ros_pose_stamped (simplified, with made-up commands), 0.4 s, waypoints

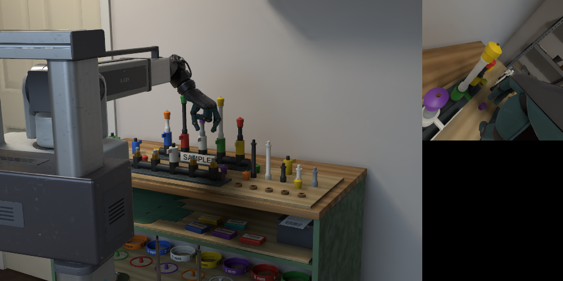R 678 -117 998, -1 1 -100, -1 -100 -1, 42, tips 15 19 122, 24 76 123, 6 76 123, -8 31 78, -18 32 70. Base. Camera -1056 -755 1384, 92 33 -23, 33 -94 -1
pose: {position: {x: 0.6776, y: -0.1173, z: 0.9975}, orientation: {x: -1.000, y: 0.003, z: 0.003, w: 0.005}}
gripper: {position: 0.0420}
thumb: {thumb_x: 0.0153, thumb_y: 0.0190, thumb_z: 0.1220}
index: {index_x: 0.0240, index_y: 0.0758, index_z: 0.1233}
middle: {middle_x: 0.0063, middle_y: 0.0763, middle_z: 0.1228}
ring: {ring_x: -0.0084, ring_y: 0.0313, ring_z: 0.0782}
little: {little_x: -0.0184, little_y: 0.0321, little_z: 0.0701}
base: {forward: 0.0000, left: 0.0000, turn_left: 0.000}

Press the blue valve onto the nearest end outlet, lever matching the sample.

pose: {position: {x: 0.6648, y: -0.0672, z: 1.0023}, orientation: {x: -0.974, y: -0.228, z: 0.003, w: 0.006}}
thumb: {thumb_x: 0.0152, thumb_y: 0.0191, thumb_z: 0.1220}
middle: {middle_x: 0.0062, middle_y: 0.0764, middle_z: 0.1228}
ring: {ring_x: -0.0084, ring_y: 0.0312, ring_z: 0.0780}
little: {little_x: -0.0182, little_y: 0.0323, little_z: 0.0701}
base: {forward: -0.0001, left: 0.0001, turn_left: 0.000}
